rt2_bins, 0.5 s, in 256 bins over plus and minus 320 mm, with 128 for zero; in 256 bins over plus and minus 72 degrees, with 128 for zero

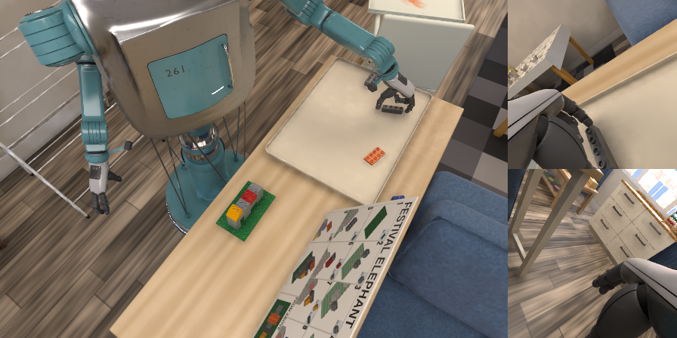R 90 -346 695, 0 0 -100, 77 -64 0, 96, tips 15 -12 123, 21 106 124, 4 106 125. L 330 572 802, 0 0 -100, -66 -75 0, 52, tips 15 -1 124, 15 -92 125, 6 -44 75. Base. Camera 754 -171 1658, -46 24 -86, 50 87 -3

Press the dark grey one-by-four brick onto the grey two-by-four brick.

0 128 128 128 128 128 128 0 128 128 128 128 128 128 128 128 128 128 128 127 128 128 128 142 128 126 128 128 131 128 128 128 128 128 128 128
